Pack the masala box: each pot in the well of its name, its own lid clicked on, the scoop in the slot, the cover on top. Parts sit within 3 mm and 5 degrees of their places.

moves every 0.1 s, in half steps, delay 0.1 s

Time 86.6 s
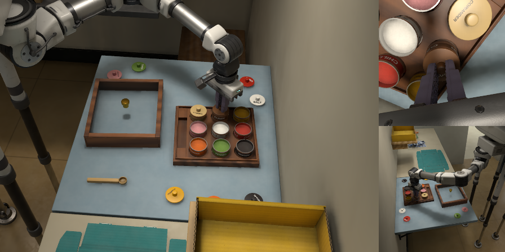C550 R528747476500600500431500572013e457676530

hold
hold
R500500500500500500524
hold
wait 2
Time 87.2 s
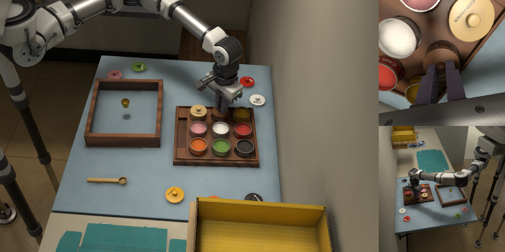C550 R528749476500600500431500572013e457676530

hold
hold
R500498500
R502482505
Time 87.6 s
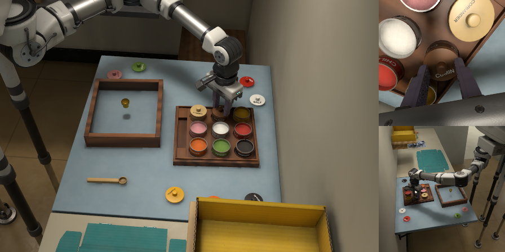C550 R528749476500600500431500572037e457676530

R509468516
R523474542
R539490568
R548498582
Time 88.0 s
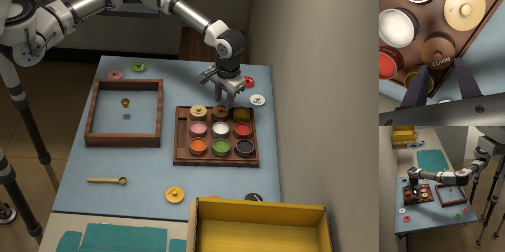C550 R531744480500600500431500572037e456674530

R548502584
R548502584
R548502584
R548506584502500499500
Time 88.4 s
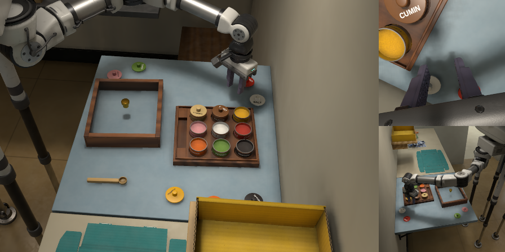C550 R541744498500600499431500572037e457677530

R547514584
R543528577
R538540566
R526542543
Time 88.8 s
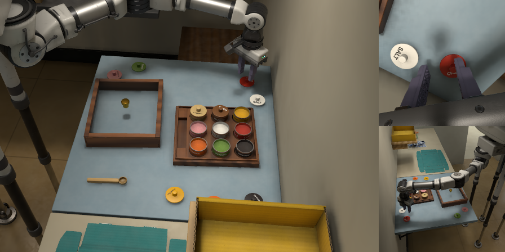C550 R551747516500600499431500572037e461681525

R512536521
R504522505
hold
hold
